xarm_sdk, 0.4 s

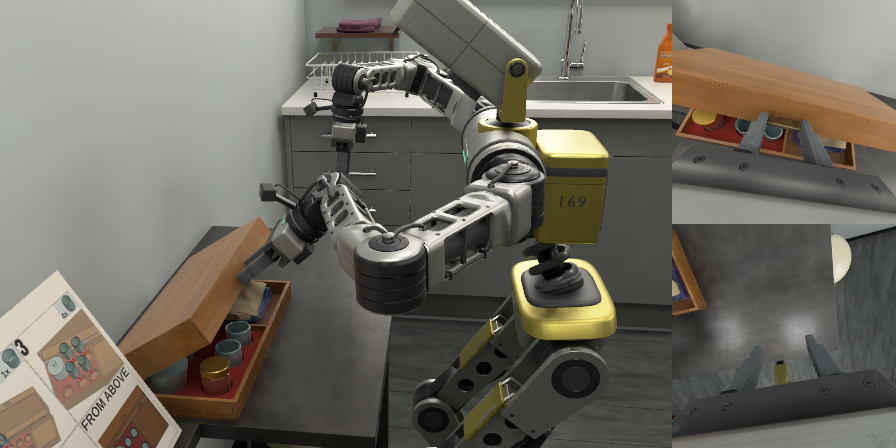R 366 -215 981, 9 0 -100, 0 -100 0, 59. L 477 196 941, 75 0 -66, 0 -100 0, 44. Base. Camera 178 1212 1452, 13 -91 -38, -99 -13 -3
right.set_servo_cartesian([366.0, -214.6, 980.6, -179.8, -5.2, 0.1])
right.set_gripper_position(455)
left.set_servo_cartesian([477.4, 196.2, 940.8, 179.7, -48.9, 0.4])
left.set_gripper_position(339)
base.move(0.0, 0.0, 0.0)

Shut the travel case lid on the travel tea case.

right.set_servo_cartesian([365.9, -215.0, 980.5, -179.8, -5.2, 0.1])
left.set_servo_cartesian([461.2, 194.4, 916.1, 179.8, -51.7, 0.0])
left.set_gripper_position(300)
base.move(0.1, -0.1, 0.0)
